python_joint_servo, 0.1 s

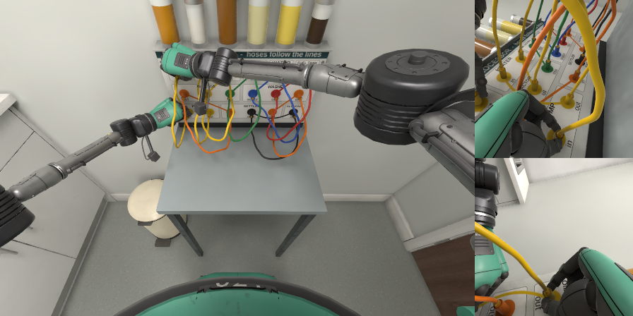R joints 88 4 -102 58 51 -3 1, 657 184 250, 71 27 -65, 4 91 42, 4, tips 16 30 124, 17 53 125, 7 45 63, -10 43 56, -22 42 51. L joints 47 39 -61 60 -12 29 33, 654 185 91, 73 -26 -63, -21 80 -57, 0, tips 10 -35 124, 17 -56 125, 6 -45 63, -10 -43 56, -22 -42 51. Torso joints 311. Base. Head 0 50. Camera 99 0 578, 60 0 -80, 0 -100 0
right.servo_j([1.532, 0.065, -1.780, 1.009, 0.883, -0.054, 0.015])
right.gripper.move(0.004)
right.move_thumb(0.016, 0.030, 0.124)
right.move_index(0.017, 0.053, 0.125)
right.move_middle(0.007, 0.045, 0.063)
right.move_ring(-0.010, 0.043, 0.056)
right.move_little(-0.022, 0.042, 0.051)
left.servo_j([0.814, 0.689, -1.056, 1.045, -0.207, 0.507, 0.583])
left.gripper.move(0.000)
left.move_thumb(0.010, -0.035, 0.124)
left.move_index(0.017, -0.056, 0.125)
left.move_middle(0.006, -0.045, 0.063)
left.move_ring(-0.010, -0.043, 0.056)
left.move_little(-0.022, -0.042, 0.051)
torso.move(0.311)
base.move(0.000, 0.000, 0.000)
head.move(0.002, 0.873)

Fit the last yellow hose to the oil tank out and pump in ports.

right.servo_j([1.581, 0.022, -1.893, 0.933, 0.952, 0.017, 0.058])
right.gripper.move(0.000)
right.move_thumb(0.017, 0.052, 0.117)
right.move_index(0.020, 0.034, 0.117)
right.move_middle(0.007, 0.045, 0.062)
right.move_ring(-0.011, 0.043, 0.056)
right.move_little(-0.021, 0.041, 0.051)
left.servo_j([0.848, 0.652, -1.071, 0.972, -0.216, 0.527, 0.596])
left.move_thumb(0.017, -0.060, 0.115)
left.move_index(0.020, -0.033, 0.115)
left.move_ring(-0.010, -0.042, 0.056)
left.move_little(-0.021, -0.041, 0.051)
